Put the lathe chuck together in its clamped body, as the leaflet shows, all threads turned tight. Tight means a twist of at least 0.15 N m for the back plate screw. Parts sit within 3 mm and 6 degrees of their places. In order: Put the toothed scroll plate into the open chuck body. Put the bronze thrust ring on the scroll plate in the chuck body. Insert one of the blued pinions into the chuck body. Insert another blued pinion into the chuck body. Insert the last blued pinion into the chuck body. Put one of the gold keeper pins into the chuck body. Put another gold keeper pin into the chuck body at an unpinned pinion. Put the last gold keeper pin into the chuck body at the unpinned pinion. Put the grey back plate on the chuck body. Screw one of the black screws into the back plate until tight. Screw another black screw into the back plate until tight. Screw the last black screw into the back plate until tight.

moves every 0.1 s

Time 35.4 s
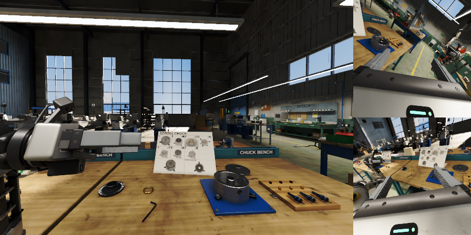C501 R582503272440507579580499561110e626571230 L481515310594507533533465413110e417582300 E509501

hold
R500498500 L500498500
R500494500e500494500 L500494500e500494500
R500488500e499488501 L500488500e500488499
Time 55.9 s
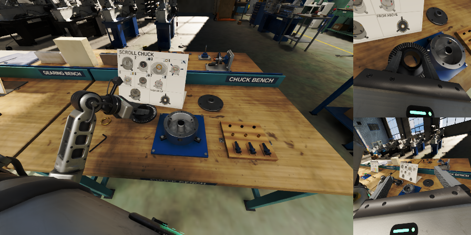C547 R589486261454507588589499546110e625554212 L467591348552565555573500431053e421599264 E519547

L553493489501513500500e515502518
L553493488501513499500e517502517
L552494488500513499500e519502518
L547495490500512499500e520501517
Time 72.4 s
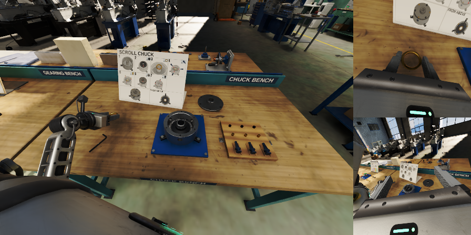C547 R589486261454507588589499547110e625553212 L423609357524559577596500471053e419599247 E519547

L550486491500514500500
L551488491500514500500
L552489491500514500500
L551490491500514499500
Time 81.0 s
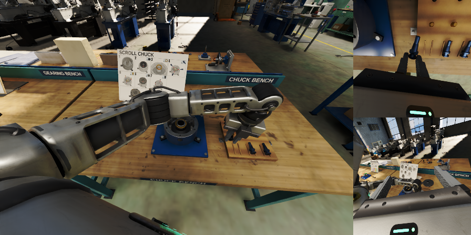C547 R589486261454507588589499547110e625554213 L552602316492600504594509466021e485554313 E519547

L453488525504525509500e466476524
L453491526504525508500e463476521
L454493527505525508500e461474518
L454494528506526507500
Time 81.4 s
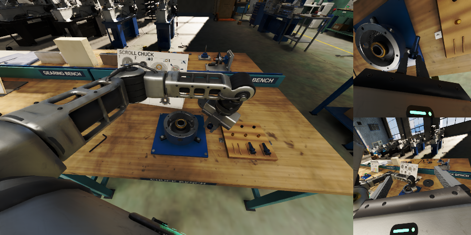C547 R589486261454507588589499547110e625554212 L532598327483597516572523435021e469543323 E519547

L454495527507526506500
L455496527507525506500
L456496528508525505500
L456497528509526504500
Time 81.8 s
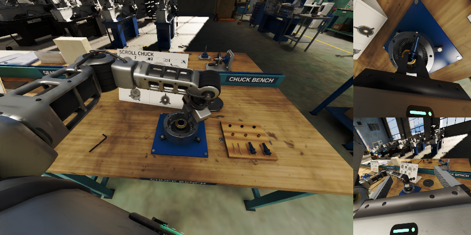C547 R589486261454507588588499547110e625553212 L512596340485593533540536416021e448537326 E519547

L456498527509526503500
L457499527509526502500e441497488
L458500526509527502500e437501481
L458502526510528501500e437498474
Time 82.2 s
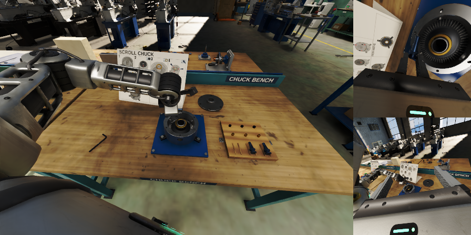C547 R589486261454507588588499547110e625553212 L492595352499587549503549413021e422535321 E519547

L459504525510528499500
L464506522510528498500
L470510517509527497500
L479515511507523497500
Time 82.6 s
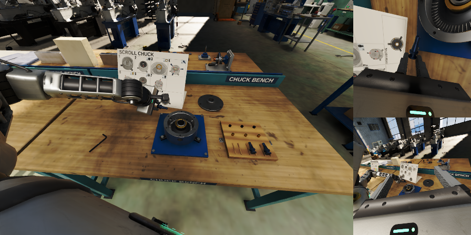C547 R589486261454507588588499547110e625553212 L477598361524579557470562427021e398535306 E519547

L489518505506518497500
L501520498504511498500
L509521493502506499500
L511517492
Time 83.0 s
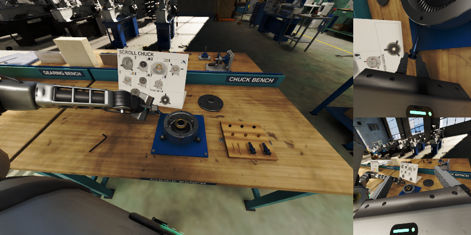C547 R589486261454507588589499547110e625553212 L476607361537574556459567438021e395538303 E519547

L508510494
L505504497
hold
hold
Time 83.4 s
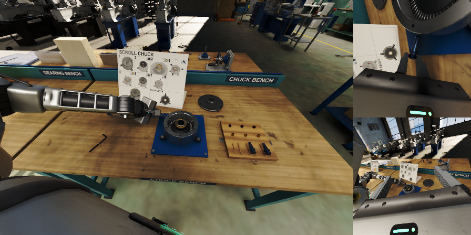C547 R589486261454507588589499546110e625553212 L478610360538574555458567438021e396540304 E519547

hold
L501500499
L503500498
L505499497
L505499497
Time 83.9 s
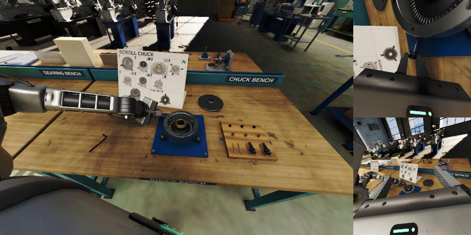C547 R589486261454507588589499546110e625553212 L479610359538574556458567439021e397540304 E519547

L505500497
L505500497
L505499497
L504499497500501500500
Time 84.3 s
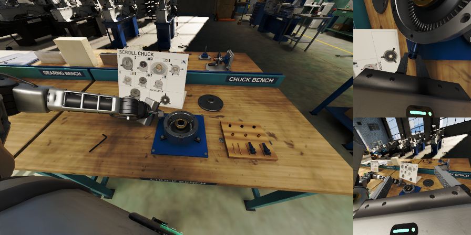C547 R589486261454507588589499546110e625553212 L481610357538574555458567439021e398541305 E519547

L504500497
L505500496
L505500496
L505500497
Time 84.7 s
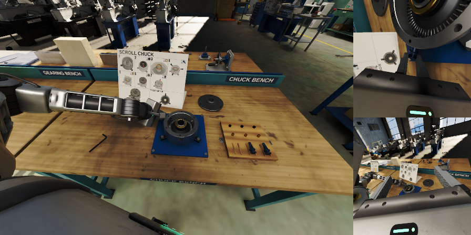C547 R589486261454507588589499547110e625553212 L483610356538574555458567439021e399541306 E519547

L505500497
L504500497
L504499497
L505499497
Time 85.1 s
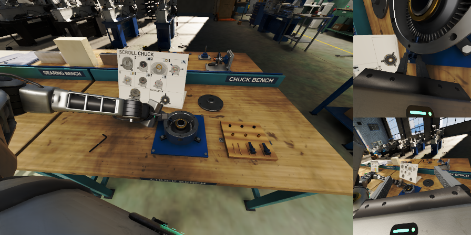C547 R589486261454507588589499547110e625553212 L485610355538574555458567439021e400542307 E519547

L505500497
L505500497e503499503
L505500496e503499503
L504500496e503498503
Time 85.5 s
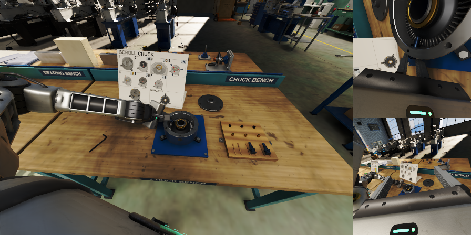C547 R589486261454507588589499546110e625554212 L488610353538574555458567439021e401542308 E519547

L502500498e502501501
Le500500500
L500500500
hold
L500500500500500500510
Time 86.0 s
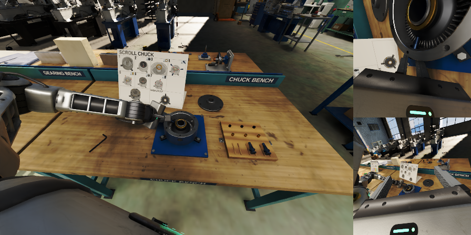C547 R589486261454507588589499546110e625554213 L488610353538574555458567439021e402542308 E519547

L500500500500500500507
hold
hold
hold
hold
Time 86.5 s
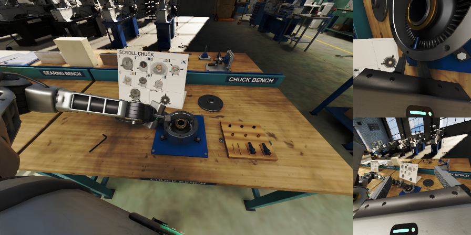C547 R589486261454507588589499547110e625554213 L488610353538574555458567439028e402542308 E519547

hold
L499500501499501498500
L498500501498503496500
L496499502497505496500
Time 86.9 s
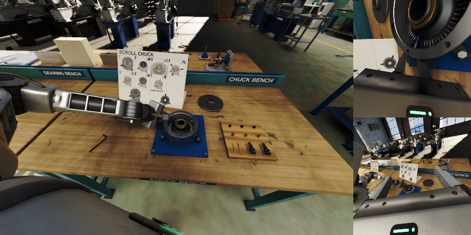C547 R589486261454507588589499547110e625554213 L487610353542574552459567439028e400542307 E519547

L496499502497505496500
L496500502497505496500
L497500501497505495500
L497499502497504496500
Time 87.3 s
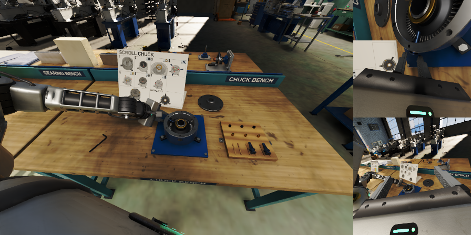C547 R589486261454507588589499547110e625554213 L486610354551573545458567439028e397539305 E519547

L497500501498503497500
L499499501499502498500
hold
hold
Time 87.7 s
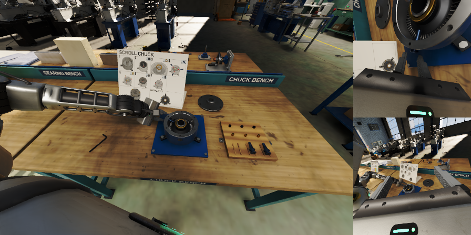C547 R589486261454507588589499547110e625554213 L485610354554573543458567439028e396538304 E519547

L500501500500500500472
hold
hold
hold
L500500499
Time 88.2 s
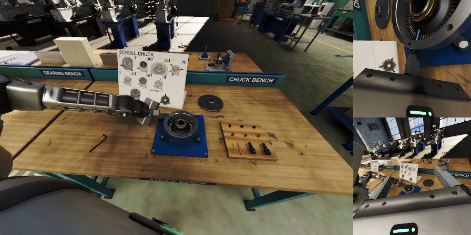C547 R589486261454507588589499547110e625554213 L485610354554572543458567439000e397538304 E519547

L503500497
L506500496
L507500496
L507499496
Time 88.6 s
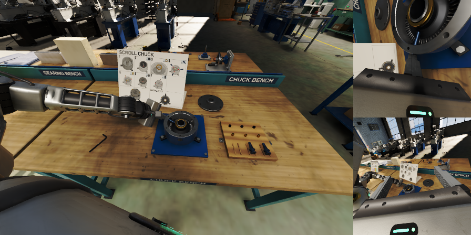C547 R589486261454507588589499547110e625554213 L487610353554573543458567439000e397539305 E519547

hold
hold
hold
hold
R507506505498501499500 L494495504
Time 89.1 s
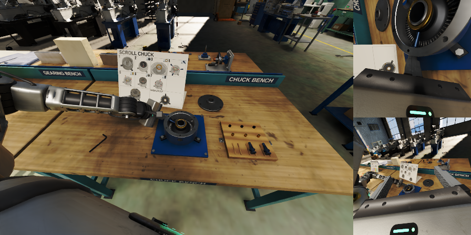C547 R589486261454507588589499546110e625554213 L488609352554573543458567439000e398539305 E519547

R514513511496503498500 L486489509499499500500
R519522517493505497500 L477483513497496501500
R522531522490506496460 L470479516495493501540
R520538527488507495460 L464476516491488502540
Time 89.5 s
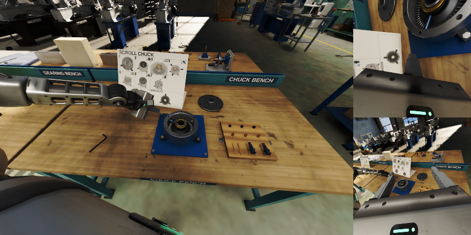C547 R598498270461520590592500540081e624557213 L477601359549576543463563432011e393534301 E519547

R516542529487508494460 L461474514487483501540
R512543528486509494464 L462474511483480499540
R508542527485510495500 L464477508482478498530
R503543527485509496500 L468479506482477497500
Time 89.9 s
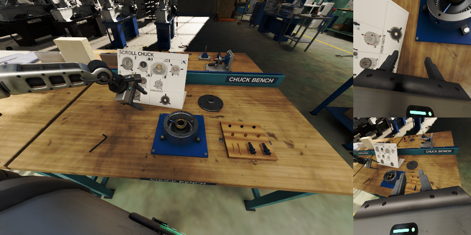C547 R602517282476543587596499527033e622561210 L460590363538585536489543410070e388530295 E519547

R500543526485509496500 L470480505483476495500
R498543525485509497500 L472480505484476493500
R495544524486509497500 L473481505485476491500
R492545523486508498500 L475482505487477490500
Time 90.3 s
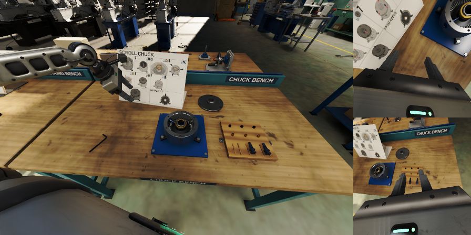C547 R601536293489562578599499514033e623557206 L448582365537589528527519406070e386529292 E519547

R490545522486508499500e508476498 L477483505489479490500
R488545519488508499500e506482508 L481486504491482491500
R487546517489507499500e502499520 L485489503494486493500
R485546515490506500500 L490492503496490495500
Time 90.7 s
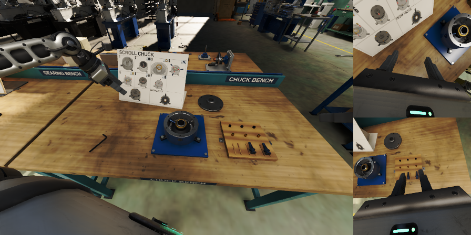C547 R596557302498576565600500503033e626551209 L440576367541587527551503414070e384529288 E519547

R483546514491506500500 L493495502497493496500
R482546512491505500500 L496498501499496498500
R482546510492504500500
R483547507494504500500
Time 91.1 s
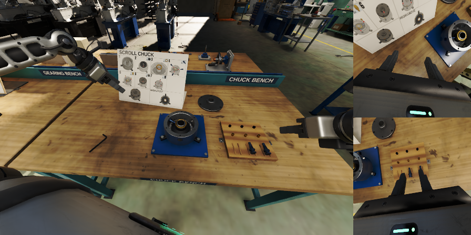C547 R588578307503584555600500496033e622561221 L439575367542586528556500417070e384529287 E519547

R484548506495503501500
R487547504496502501500
R490544503497502500500
R493537501
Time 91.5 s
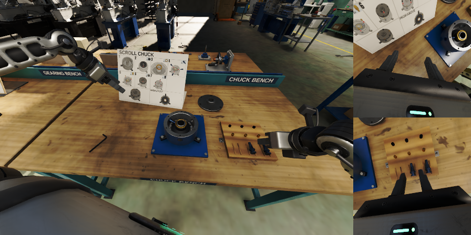C547 R582598309504587550600500492033e617571222 L439575367542586528555500417070e384529287 E519547

R496530500
R498522500
R499515500
R500507500
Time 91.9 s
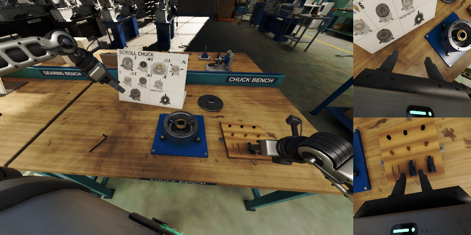C547 R582607309504586550600500492033e615574220 L439575367542586528555500417070e384529287 E519547

hold
hold
hold
R500507500
R500514501499499500500
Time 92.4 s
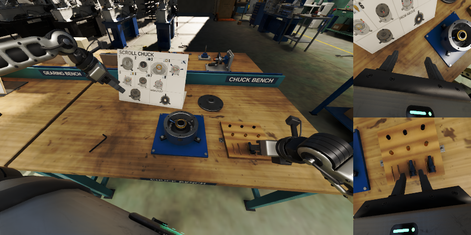C547 R582608309504586550600500492033e615574219 L439575367542586528555500417070e384529287 E519547

R500518501
R500517500
R500514500
R499511500
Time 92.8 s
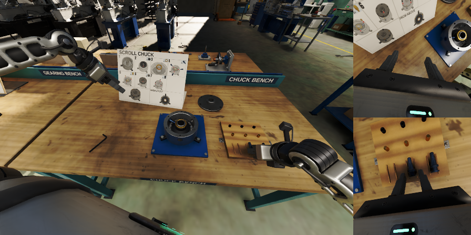C547 R582615309503587549600500493033e613576218 L439575367542586528555500417070e384529287 E519547

R500506500
hold
hold
R500500500500500500466
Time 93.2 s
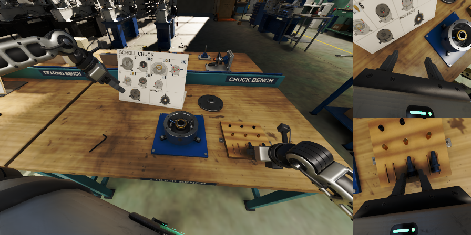C547 R582617309503587549600500493033e613577218 L439575367542586528555500417070e384529287 E519547

hold
hold
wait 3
R500492500
R499485501500498499500
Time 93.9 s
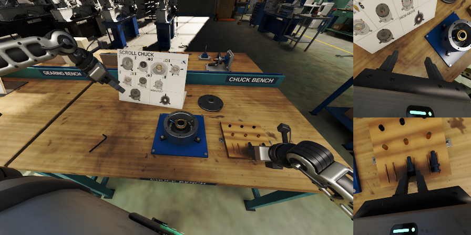C547 R582616309503587549600500493021e613576218 L439575367542586528555500417070e384529287 E519547

R496485507501492497500
R491489512501486494500
R487491517501480492500
R484492520501475490500
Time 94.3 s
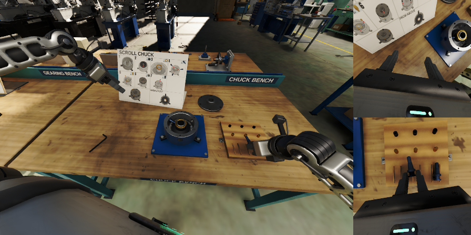C547 R578610314501586551599491513021e613575224 L439575367542586528555500417070e384529287 E519547

R482494522503473489500
R483495523505472489500
R482496523506472490500
R482496523506472491500
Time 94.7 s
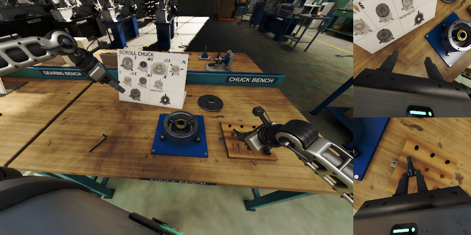C547 R570608324493584554582474551021e612574233 L439575367542586528555500417070e384529287 E519547

R482497522507472491500
R482497522509472492500
R481497522510473493500
R481497522510473494500
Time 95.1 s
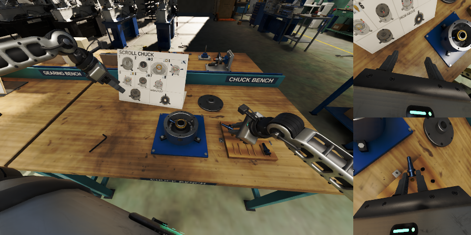C547 R562607334479578558550457575021e611572240 L439575367542586528555500417070e384529287 E519547

R480497522511472495500
R480497521511472496500
R480498521511472497500
R480498521512472499500
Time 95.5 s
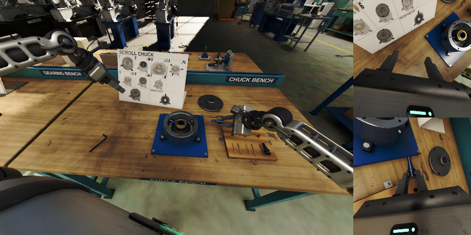C547 R553606344459571557513443581021e609570248 L439575367542586528555500417070e384529287 E519547

R479498519512472500500
R478499518512473500500
R479500516511475501500
R480501513510478502500
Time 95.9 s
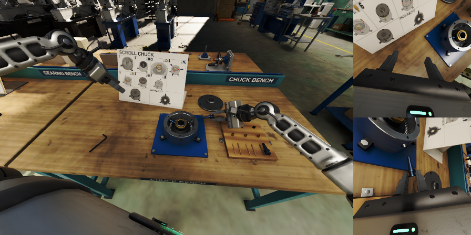C547 R544606352437561547483430569021e601571257 L439575367542586528555500417070e384529287 E519547

R482503509508482503500
R484505504505487502500
R488507500503494501500
R492507498501498500500
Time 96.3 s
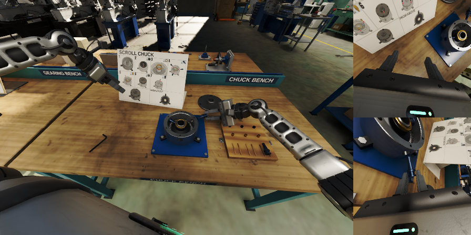C547 R537608354426555539473423558021e594573262 L439575367542586528555500417070e384529287 E519547

R496505497
R499502499
hold
R500500500
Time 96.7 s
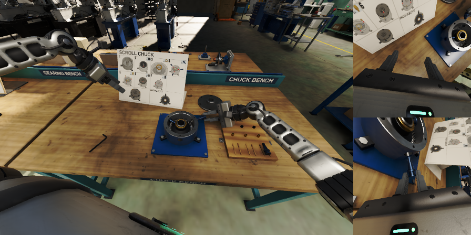C547 R536609354426556538472424558021e593574262 L439575367542586528555500417070e384529287 E519547

hold
R498499499
R496499498501501499500
R495499497
